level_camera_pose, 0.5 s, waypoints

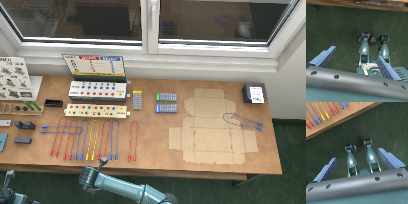R -222 1117 152, 0 100 0, 98 0 -20, 110. L -522 1079 83, 0 100 0, 98 0 -20, 110. Base. Camera 2196, 1 89 45, 100 -1 0
R445779288500600500598500480110 L369770271500600500598500480110 B500500500

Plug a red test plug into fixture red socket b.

R444779288500600500598500480110 B568531618
